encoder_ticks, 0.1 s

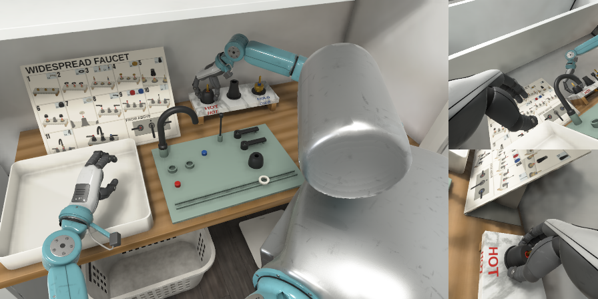R joints 91 52 -70 70 78 -63 2, 662 -373 82, -2 -2 -100, 97 25 -2, 45, tips 15 16 125, 22 75 125, 4 76 125. L joints 48 42 -34 98 126 -29 -57, 588 109 148, 35 -78 -52, -37 39 -84, 40, tips 15 -19 124, 21 -75 125, 4 -74 125. Torso joints 230. Base. Camera 81 375 709, 40 -60 -69, -82 -57 2
3085,2639,1251,2848,2937,1327,2074,45,15,16,125,22,75,125,4,76,125,2598,2529,1663,3165,3480,1715,1398,40,15,-19,124,21,-75,125,4,-74,125,230,0,0,2048

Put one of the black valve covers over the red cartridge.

3106,2637,1255,2851,2933,1300,2082,49,15,14,125,22,78,125,4,79,125,2597,2530,1663,3166,3480,1715,1399,40,14,-19,124,21,-75,125,4,-75,125,230,0,0,2048
